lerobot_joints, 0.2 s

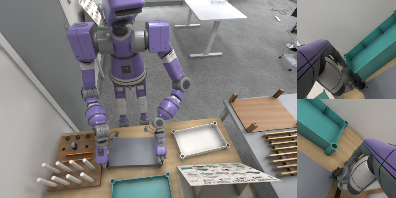R joints 27 13 -22 89 -7 -63 29, 491 -172 73, -1 -12 -99, 100 -8 0, 18, tips 15 25 124, 16 71 125, 6 45 63, -10 43 56. L joints 37 33 -57 87 -28 -44 76, 519 158 78, 39 9 -92, -92 8 -38, 17, tips 14 -26 123, 15 -71 125, 6 -45 63, -10 -43 56. Torso joints 497. Base. Camera 781 59 989, -63 7 -77, 11 99 0
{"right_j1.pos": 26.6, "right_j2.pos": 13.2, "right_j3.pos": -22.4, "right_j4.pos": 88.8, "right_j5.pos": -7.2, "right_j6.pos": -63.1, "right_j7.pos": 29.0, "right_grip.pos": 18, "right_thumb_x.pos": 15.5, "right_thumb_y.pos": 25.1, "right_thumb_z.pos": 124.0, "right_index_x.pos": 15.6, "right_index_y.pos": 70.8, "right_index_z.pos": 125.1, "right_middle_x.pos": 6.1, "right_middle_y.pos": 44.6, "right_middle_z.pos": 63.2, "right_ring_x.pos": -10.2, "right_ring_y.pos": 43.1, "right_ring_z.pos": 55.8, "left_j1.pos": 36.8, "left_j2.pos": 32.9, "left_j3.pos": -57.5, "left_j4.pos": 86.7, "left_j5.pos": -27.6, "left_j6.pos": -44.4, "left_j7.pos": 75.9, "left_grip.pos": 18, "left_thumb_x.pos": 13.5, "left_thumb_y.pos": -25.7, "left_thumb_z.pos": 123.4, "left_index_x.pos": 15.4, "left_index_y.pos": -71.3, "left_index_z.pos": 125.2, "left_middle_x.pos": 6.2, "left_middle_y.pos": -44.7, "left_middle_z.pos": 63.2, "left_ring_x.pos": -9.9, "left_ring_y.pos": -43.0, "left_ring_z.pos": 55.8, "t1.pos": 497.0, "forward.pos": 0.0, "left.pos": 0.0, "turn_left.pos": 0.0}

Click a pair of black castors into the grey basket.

{"right_j1.pos": 26.7, "right_j2.pos": 13.2, "right_j3.pos": -22.3, "right_j4.pos": 88.8, "right_j5.pos": -7.2, "right_j6.pos": -63.2, "right_j7.pos": 28.9, "right_grip.pos": 3, "right_thumb_x.pos": 19.7, "right_thumb_y.pos": 65.4, "right_thumb_z.pos": 105.2, "right_index_x.pos": 22.4, "right_index_y.pos": 27.5, "right_index_z.pos": 103.9, "right_middle_x.pos": 6.1, "right_middle_y.pos": 44.6, "right_middle_z.pos": 63.1, "right_ring_x.pos": -10.2, "right_ring_y.pos": 43.2, "right_ring_z.pos": 55.8, "left_j1.pos": 36.9, "left_j2.pos": 32.6, "left_j3.pos": -57.5, "left_j4.pos": 85.8, "left_j5.pos": -27.6, "left_j6.pos": -44.0, "left_j7.pos": 76.0, "left_grip.pos": 3, "left_thumb_x.pos": 19.1, "left_thumb_y.pos": -65.3, "left_thumb_z.pos": 105.1, "left_index_x.pos": 22.7, "left_index_y.pos": -27.3, "left_index_z.pos": 104.0, "left_middle_x.pos": 6.2, "left_middle_y.pos": -44.7, "left_middle_z.pos": 63.1, "left_ring_x.pos": -9.9, "left_ring_y.pos": -43.1, "left_ring_z.pos": 55.8, "t1.pos": 496.7, "forward.pos": 0.1, "left.pos": 0.1, "turn_left.pos": 0.0}
